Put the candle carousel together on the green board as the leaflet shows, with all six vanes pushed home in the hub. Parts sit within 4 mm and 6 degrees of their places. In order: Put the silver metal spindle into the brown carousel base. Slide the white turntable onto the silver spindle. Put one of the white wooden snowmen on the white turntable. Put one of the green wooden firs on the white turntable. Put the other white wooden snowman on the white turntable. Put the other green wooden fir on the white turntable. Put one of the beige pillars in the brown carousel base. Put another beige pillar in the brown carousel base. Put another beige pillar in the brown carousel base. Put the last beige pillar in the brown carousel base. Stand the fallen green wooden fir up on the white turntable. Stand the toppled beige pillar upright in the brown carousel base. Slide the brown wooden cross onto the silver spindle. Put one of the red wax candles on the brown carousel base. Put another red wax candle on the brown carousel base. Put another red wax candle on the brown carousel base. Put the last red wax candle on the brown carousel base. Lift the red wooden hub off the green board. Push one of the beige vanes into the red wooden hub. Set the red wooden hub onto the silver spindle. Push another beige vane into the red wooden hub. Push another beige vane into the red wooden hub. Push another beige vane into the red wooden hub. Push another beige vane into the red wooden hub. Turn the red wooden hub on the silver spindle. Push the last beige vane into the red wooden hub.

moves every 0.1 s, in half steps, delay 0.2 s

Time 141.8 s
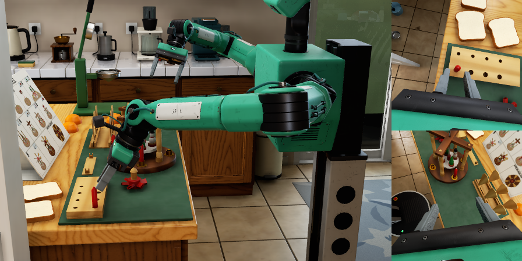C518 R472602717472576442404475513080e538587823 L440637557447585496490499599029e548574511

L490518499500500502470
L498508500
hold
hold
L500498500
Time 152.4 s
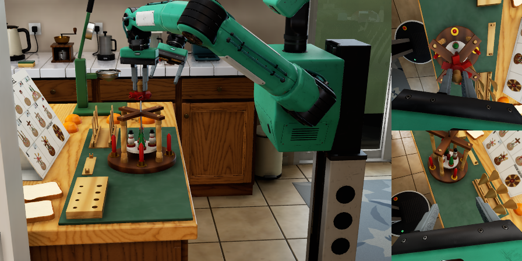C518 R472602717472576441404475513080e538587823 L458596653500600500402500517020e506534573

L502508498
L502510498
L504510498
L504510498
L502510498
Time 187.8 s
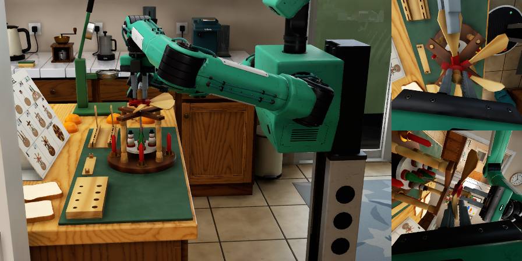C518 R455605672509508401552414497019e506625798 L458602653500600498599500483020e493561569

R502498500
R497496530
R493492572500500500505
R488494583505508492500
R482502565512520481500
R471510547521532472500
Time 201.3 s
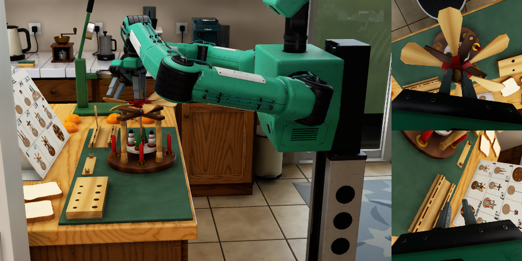C518 R424618708465575443448434446024e508594807 L458602653501600501456501410020e491570568

R464520543530548461500 L504498498502522500500
R464518541530548461500
R468518541530548459500
R470518537528544461500
R477514530523536468500
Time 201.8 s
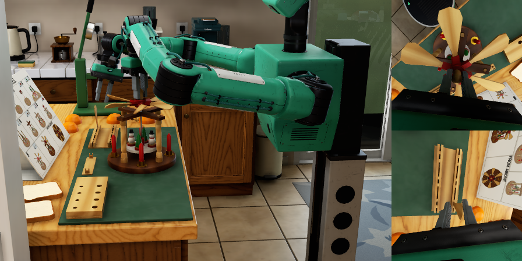C518 R413624721481596481409475467024e495586794 L458602653501600502435502424020e491571568

R486508521518528476500
R495502510509514487500
R502500500502504496500
hold
hold
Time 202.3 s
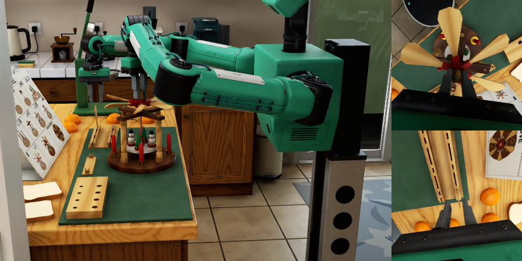C518 R407627728500600499401500490024e485583780 L458602653501600502435502424020e491571568

hold
R500520496
R502542496
R502550498
R504546500e500516500
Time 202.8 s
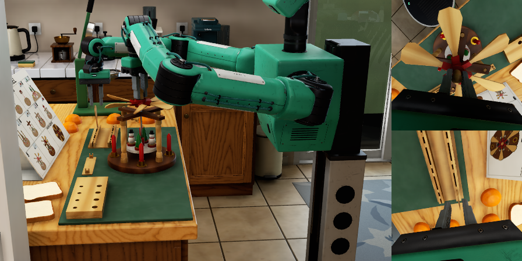C518 R407630728500600499400500490024e485583780 L458602653501600502435502424020e491571568

R504532498
R502516498500500502476
R502506498
L502498498
hold
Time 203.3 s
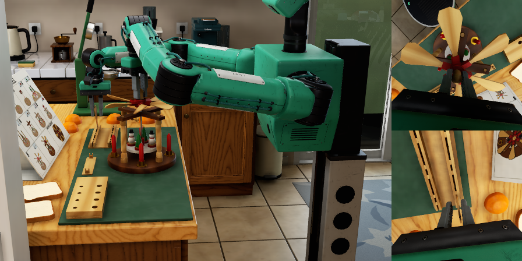C518 R407639728500600499400500490008e485587781 L458602653501600502435502424020e491571568

R502494498
R502472498
R505450494500498502500
R514446481493486511500
R525456468484470525500
R536466457475458534500
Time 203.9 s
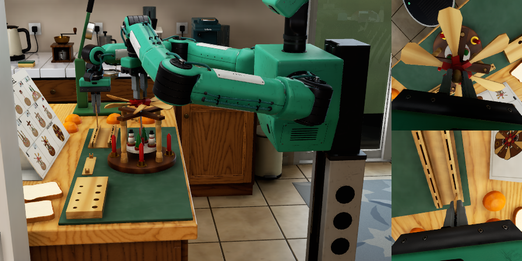C518 R407634728499600499401499490002e485585781 L458602653501600502435502424020e491571568

R541470450470452539500
R543472446468448543500
R546470444468446543500
R550468443470446543500
R552468443470448543500
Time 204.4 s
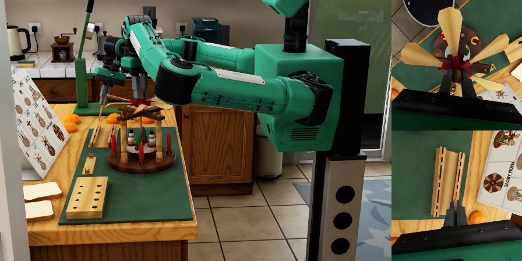C518 R417625716474592471417463458002e497588797 L458602653501600502435502424020e491571568

R554466443468448543500
R554466443468446543500
R556466443470446543500
R558466443470446543500
R560466446470446543500
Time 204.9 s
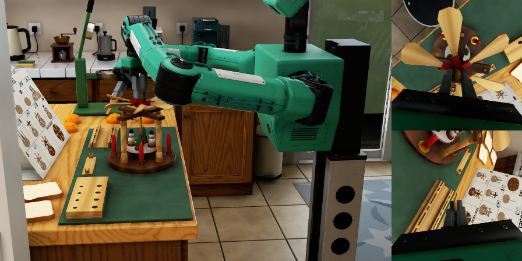C518 R430617701466565432467424444002e510597808 L458602653501600502435502424020e491571568

R559466448468446543500
R561466448468446543500
R561468450468448541500
R557470455472452537500
R548476463477460532500
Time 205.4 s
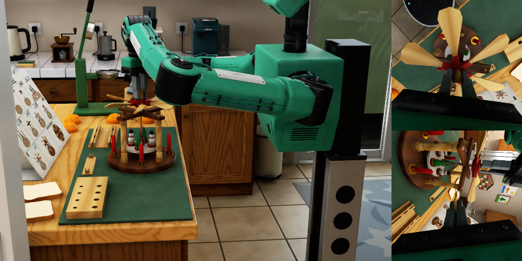C518 R446608687488532406526409466002e513611808 L458602653501600502435502424020e491571568

R531486471486476519500
R514496477493490507500e484512482
R505500486
hold
hold
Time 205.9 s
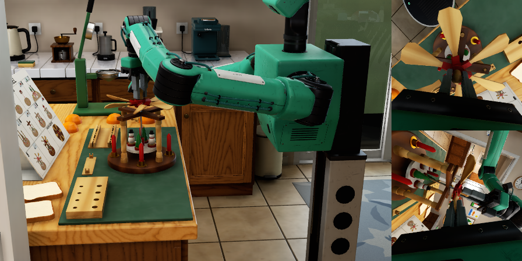C518 R456603679511514402552415494002e508622801 L458602653501600502435502424020e491571569

R503498490502500498500
R502500484
R501500488502500498500
hold
R502498498
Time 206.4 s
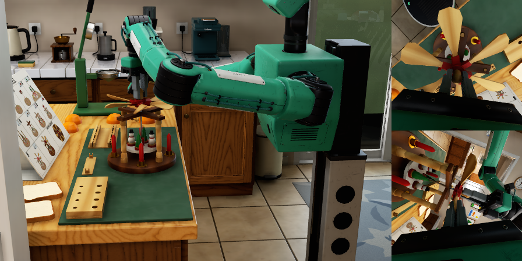C518 R456604677512515402552415493002e507621800 L458602653501600502435502424020e491571569

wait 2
R502498496
R503498494
R503498490
R503498488
R505500486
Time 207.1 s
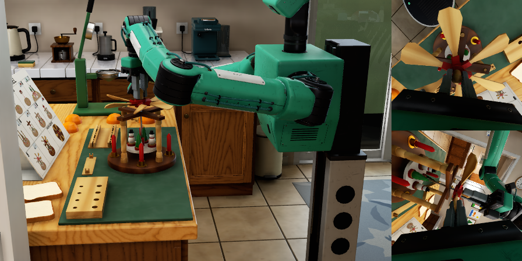C518 R456604676512515402551414493002e506621800 L458602653501600502435502424020e491571569

R505500486
R503500486
R503500486
R503498488
R505498492
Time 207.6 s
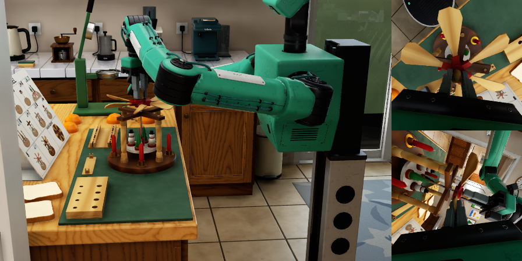C518 R456604673512515402551414493002e505622798 L458602653501600502435502424020e491571569

hold
hold
hold
hold
R502498496500500500517
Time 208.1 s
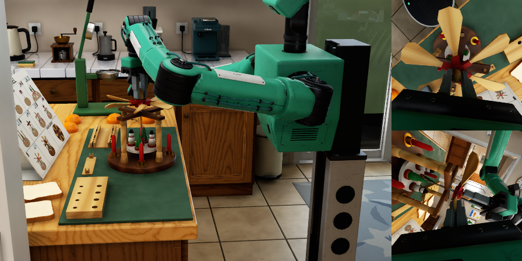C518 R456604672511515402551414493002e504622798 L458602653501600502435502424020e491571569

hold
hold
hold
R501498508
R497492546 L502498498500500502500
R494484582
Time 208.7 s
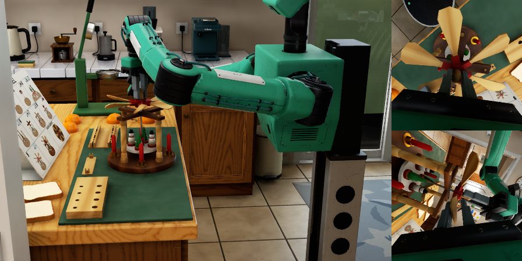C518 R456604672511515402551414493019e504622798 L458602653501600502435502424020e491571569

R495478592 L504498500
R494474584
R493472568
R497476550 L502500496500500500520
R499486528
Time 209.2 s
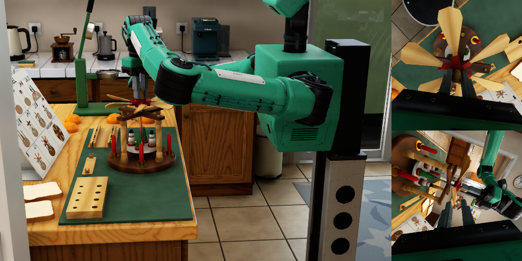C518 R454600691511515402551414493019e513619806 L458602653500600502435501424020e491571569

hold
hold
L502490496
L502460496e508464505
L505432494e515434508
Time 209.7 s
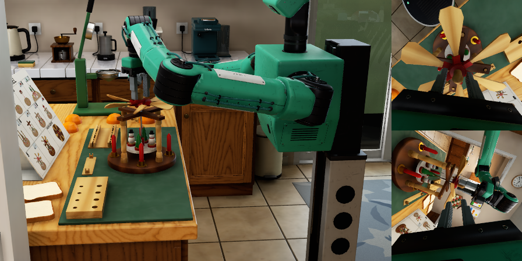C518 R454597698511515402551414493019e516617809 L458602653500600501435501424040e491571568

L512428485e518442498
L519442468e518468482
L532458443e524486456
L539470427e538482437
L537480433e542474442
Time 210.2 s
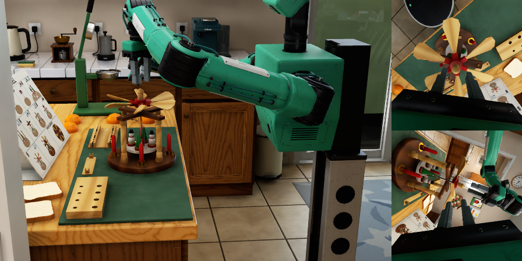C518 R454597699511515402551414493019e516617809 L460588650500600501435501424040e495560567

L529486455e530482463
L516492479
hold
hold
hold
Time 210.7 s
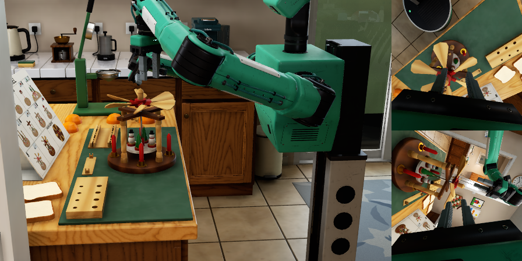C518 R454597698511515402551414493019e516617809 L468583636500600502435501424040e503555554

hold
hold
L502498498
hold
hold
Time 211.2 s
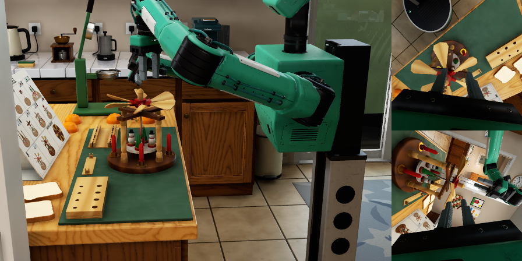C518 R454597698511515402551414493019e516617809 L467583636500600502435501424040e503555554

hold
hold
hold
hold
hold
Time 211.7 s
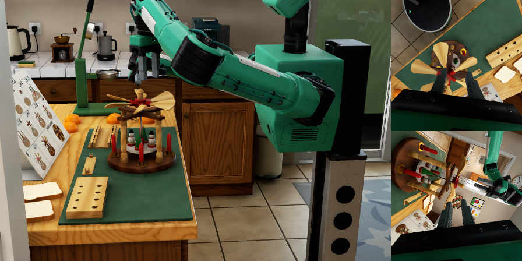C518 R454597698511515402551414493019e516617809 L467583636500600501435501424040e503555554

hold
hold
hold
hold
hold
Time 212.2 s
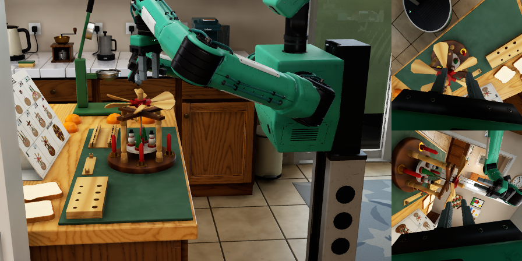C518 R454597698511515402551414493019e516617809 L467583636500600501435501424040e503555554

done
